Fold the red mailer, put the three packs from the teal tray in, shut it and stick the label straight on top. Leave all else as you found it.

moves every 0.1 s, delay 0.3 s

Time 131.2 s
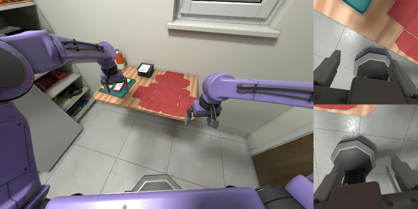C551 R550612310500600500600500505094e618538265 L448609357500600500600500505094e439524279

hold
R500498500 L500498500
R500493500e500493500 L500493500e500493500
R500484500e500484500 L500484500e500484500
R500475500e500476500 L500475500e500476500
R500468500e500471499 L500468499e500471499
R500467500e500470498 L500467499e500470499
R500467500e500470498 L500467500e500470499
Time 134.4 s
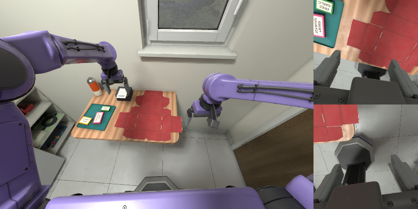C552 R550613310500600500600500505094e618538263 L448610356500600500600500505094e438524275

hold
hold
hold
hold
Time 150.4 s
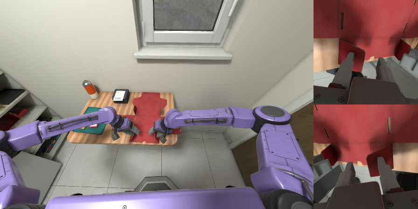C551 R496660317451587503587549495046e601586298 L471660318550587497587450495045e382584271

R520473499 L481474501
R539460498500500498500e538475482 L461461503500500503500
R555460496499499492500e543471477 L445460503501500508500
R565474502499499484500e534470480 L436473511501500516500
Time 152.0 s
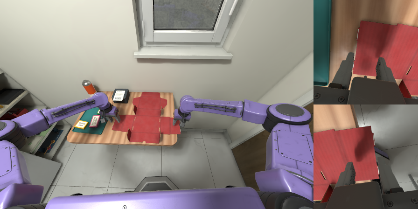C551 R538665338491600499599509494046e608579294 L431665344510600499599490494045e386580276

R501511502502500503500 L501511504500500497500
R501517502501500505500 L501516503500500496500
R500518501501500505500 L501518502500500495500
R500514500 L500514500
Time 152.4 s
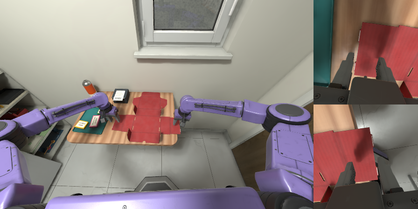C551 R539665338491600500599509494046e608579294 L430665344509600499599491494045e386580277

hold
hold
hold
hold
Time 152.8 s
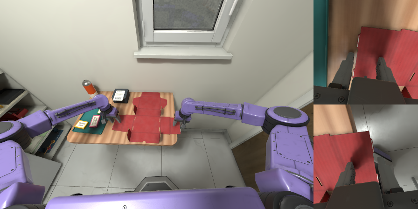C551 R539670339486599501599514494046e609582293 L431670345514599499599486494045e387583277

hold
R497500501500500497500 L502503499500500503500
R495499501500500494500 L505504499500500506500
R493499501 L507504499500500506500
R493499500499500494500 L508502499500500505500
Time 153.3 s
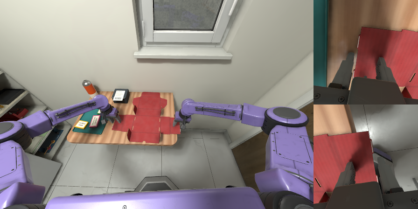C551 R539671339486599501599514494046e608582293 L430671345514599499599486494044e387583277

R495497500499500489500e482495512 L508498499501500510500
R496492501499500484500 L507492499501500515500
R495484501500500489500 L507484500501500510500
R491478501500500501500 L508478499500500498500e496493496
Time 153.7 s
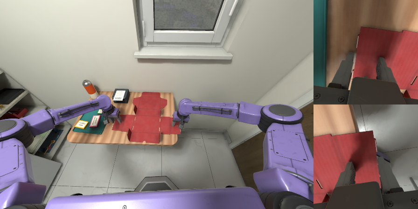C551 R538671339491600501599509494046e606581296 L432671345507600500600493494045e389582279

R489474500501500517500 L511474499499500483500e486500486
R486473500502500529500 L514472498498500472500e480505479
R485474500502500532500 L516474498498500469500
R487478500502500529500 L515478499498500471500
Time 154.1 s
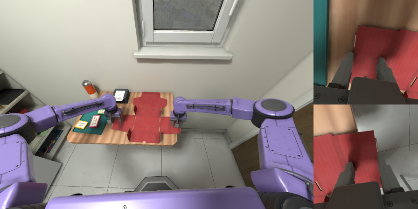C551 R537668339504600500600496494047e600578299 L433668345496600500600504494046e391579281

R501484500502500522500 L500485500499500478500
R517495499501500515500 L483496501499500485500
R525518499e520513479 L475518502
R520536498e509520488 L480537501
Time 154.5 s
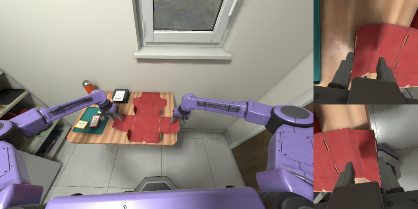C551 R533660339476597502597524495047e611579292 L436659345524597499597476495046e385580276

R506537499e499517499 L494537500500500498500
R492522501e493510506 L507523500
R484499502 L516499499
R480481500 L520480498
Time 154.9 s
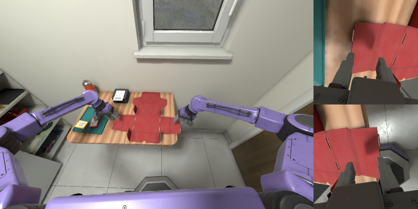C551 R538660339464593503593536495046e618583285 L432660345536593498593464495045e383583272

R476470500 L525469498
R469465501 L532466497e502490504
R462465501e486488514 L538466497e503490505
R460463503e484488515 L538464498e504489506
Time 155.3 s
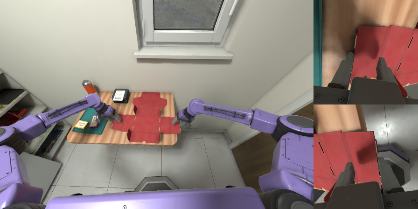C551 R537666339464593502593536495048e616584286 L433666345536593498593464495047e384584273

R455460503e479487518 L544460497e507486510
R456462502 L544462497e508487511
R481478501 L520478498
R514498499 L486498501
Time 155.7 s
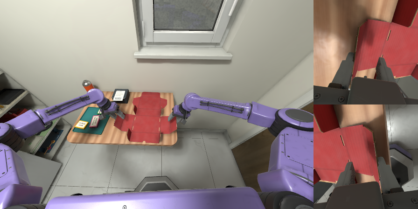C551 R527655339464593503593536495046e612580290 L443655344536593498593464495045e385580274

R545514497e530507475 L455513503
R558517496500500500500e536509468 L442517503500500500500
R550503496500500495500 L451503503500500506500
R533486498499500490500 L467487502501500511500
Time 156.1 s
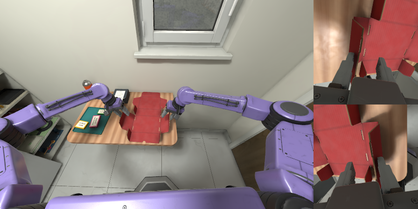C551 R519647340464593503593536495046e608577294 L450647344536593498593463495045e386577276

R516482499499500489500 L484482501501500511500
R506487500
hold
L500498500
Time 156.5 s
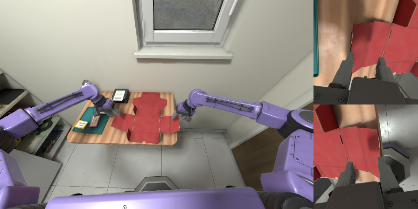C551 R535649339467594503594533495046e617577286 L435649345533594498594467495045e382578272

L500499500
hold
R497500496501494499540 L505500499501506501529
R492501489504484497540 L513502498503515503500
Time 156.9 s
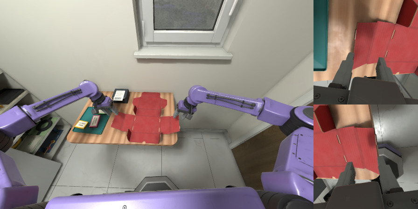C551 R536645339473596502596527494046e616574287 L433646345527596499596473494045e382575272

R485502480507470494534e494500506 L526505497505529505500
R478502471511457491500e489501510 L538508496508543508500e518504523
R473503466513447488500e484501515 L548512495510554509500e525507526
R469504464513441487500e478500519 L554516495510559510500e528509531
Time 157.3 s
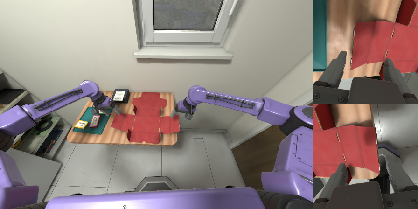C551 R536646338474597502597526500086e615574288 L434646345526597498596474489074e383575272

R464506466513439486500e470500524 L558523494510562509500e534513533
R460508468512438485500e462502527 L562531494508562509500e540517533
R455510471511439485500e452502530 L565538494507563508500e546522533
R451513474510439484500e443503531 L568544493505563508500e553527532
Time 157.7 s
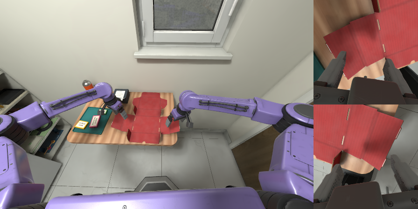C551 R528647328484599503586512550094e611575291 L447649344515599497579486441074e389577280

R457518481508449487500e447508526 L558543493504553506500
R472527489503467491500e463515516 L538537495503535504500e531517514
R489533497499484496500 L518529498e518517506
R499537502496495499500 L506525499
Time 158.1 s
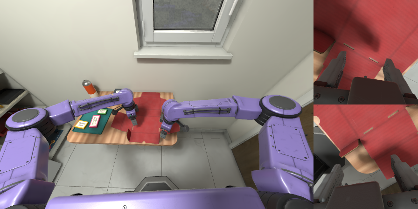C551 R515649319496600509535493593094e597575300 L467660342504600498524497403074e403583291

R502531506 L502520500
R503521510498500501500 L500514500
R502506514501500501500
R502492519505500500500e504498499
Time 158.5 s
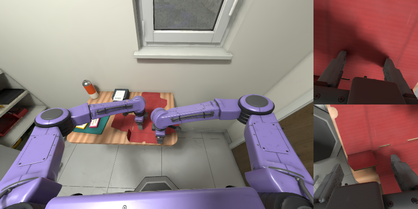C551 R508659316501599511506489599094e588580304 L477671341500600500494500400074e412589295

R501481521508500500500
R500476524510500499500
R501476529511500499500
R501479533510501499500
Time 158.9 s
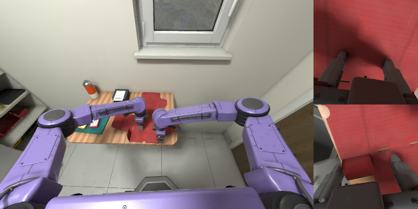C551 R509663320501599510506490599094e588583305 L477671342500600500494500400073e413590296

R501483536510501499500
R501489538510501499500e499496501
R502497539511500499500e498502501
R502505538511500499500e498507501 Le500506499
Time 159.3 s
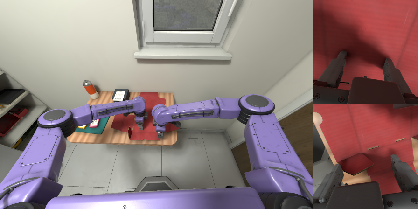C551 R509656327501598520505480598094e588579305 L477671342500600500494500400073e413590296

R502511533509500499500
hold
hold
hold
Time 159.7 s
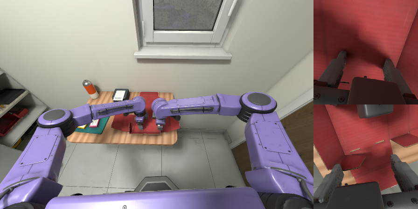C551 R509651336502596527505473596094e587577306 L477671342500600500494500400073e413590296

R502513504
hold
R502513505502500500500
R501515510497498500500
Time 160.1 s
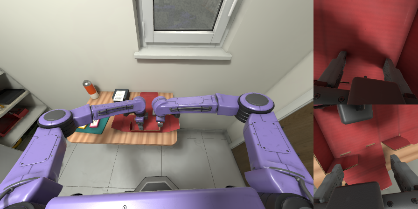C551 R509651342502595531505469595093e586578306 L477671342500600500494500400073e413590296

R499516516493496500500
R499516516493495500500
hold
R501510506499498500500
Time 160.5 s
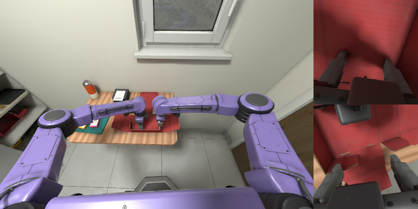C551 R509651342501595530505470595093e587578306 L477671342500600500494500400073e413590296

hold
hold
hold
L498495501500498500500
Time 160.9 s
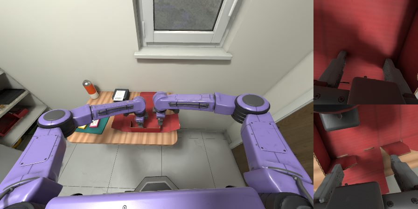C551 R508653346500597523501477597093e585579306 L477671342500600500494500400073e413590296

L496476502500495500500
L496451498e487472498
L498432492500496500500e485464497
L499444478e481469493
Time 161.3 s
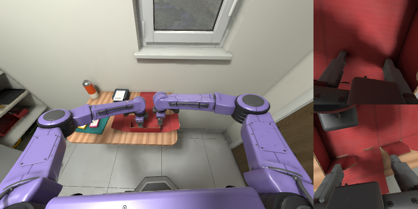C551 R508653346500597523501477597093e585579306 L477671341500600500495500400074e413590295

L499471469e483483492
L499514474e491504495
R501507500 L499546486e500522498
L500558498e507529501
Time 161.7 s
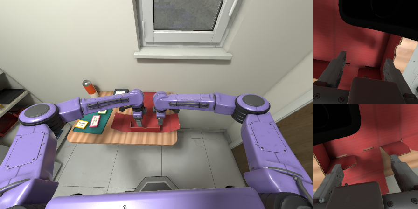C551 R508653346500597523501477597093e585579306 L476653338500600501499501400074e408581294

L500552504e510528502
L500539505
R502505500 L500528503
R501496501503500499500 L500517502
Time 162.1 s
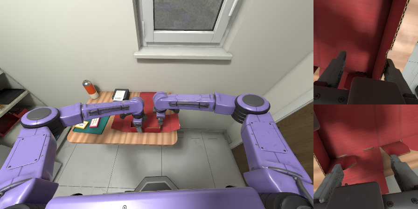C551 R508653345500597523501477597093e585579305 L476665333500600500499500400074e407584293

R501488505
R501489522499500500500e496498501
R501495541494500500500e485507504
R501506554489500500500
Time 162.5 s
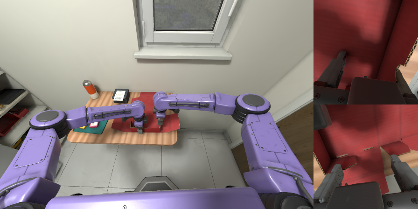C551 R509653346500597523501477597094e585579307 L476671335500600502499502400074e408589294

R502518557486500500500
R503535544484500501500
R504549525483500501500e460533501
R503543506487500501500
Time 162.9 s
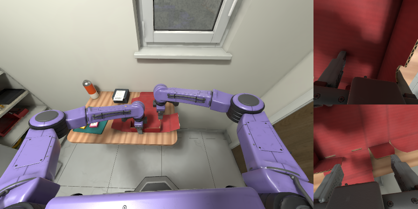C551 R509651357501598517501483598094e581580307 L476671335500600503499503400073e408589294

R501526494491500501500
R500504487494500500500
R499490485494500500500
R498482480492500500500
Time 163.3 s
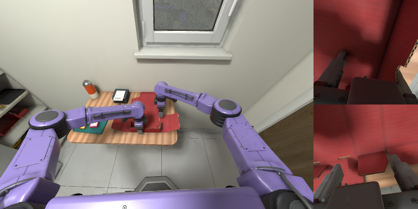C551 R510663364500600501501499600094e569589308 L476672334500600503499503400073e408589294

R498480477491500500500
R497481472490499500500e512492499
R498485469491500500500
R497491466
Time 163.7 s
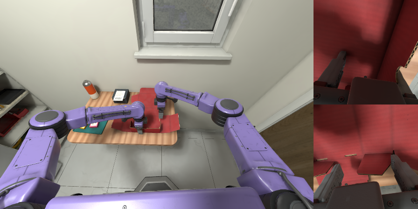C551 R510660360500600496501504600094e570588308 L476672334500600503498503400074e408589294

R497498465497500501500
R498507469504500504500
R499513475510500507500
R499513484509500507500e529506492
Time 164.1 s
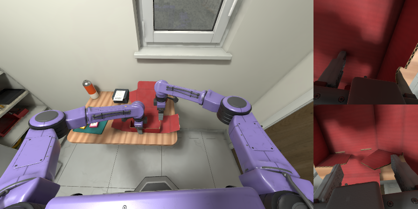C551 R509654351500599490501510599094e574584308 L476671335500600503498503400074e408589294

Re516507495
R499509496
hold
hold
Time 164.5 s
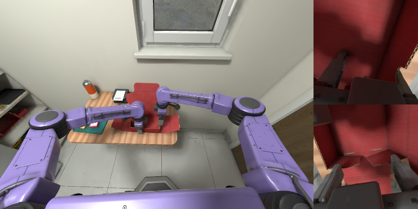C551 R509654345495600500501500600094e584583307 L476672335500600503498503400074e408589294

R500507500
hold
R499507499498501503473
R498508497498503508500
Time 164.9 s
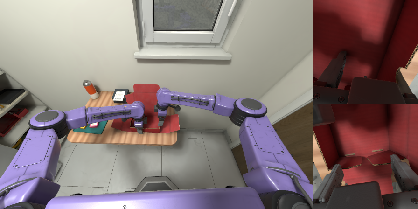C551 R508655343493600502501498600094e586584306 L476672335500600503498503400074e408589294

R497510496498503511500
R497512497
R498513498 L499501499497500500500
L498485495497502500500
L496461493497503500500e489479497
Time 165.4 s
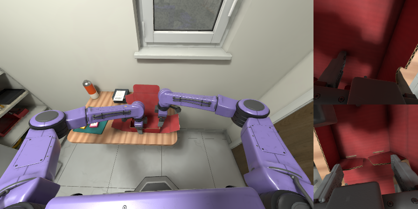C551 R508655343487599503503497600094e589585305 L476672335500600503498503400074e408589294

L496433495498501500500e486466496
L483430501498491500500e479463491
L462449508497474499500e470472483
L441474514497459498500e464483474
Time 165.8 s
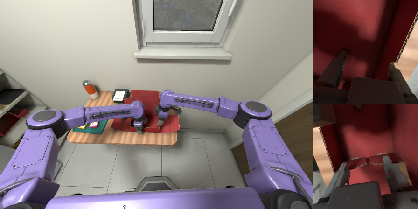C551 R507656341483598501504500600067e590586303 L476668333500600501497501400074e407587293

L428491517496449498500e460491469
Re500506499 L422499518497445498500
L422501519497444498500
L421503519497444498500
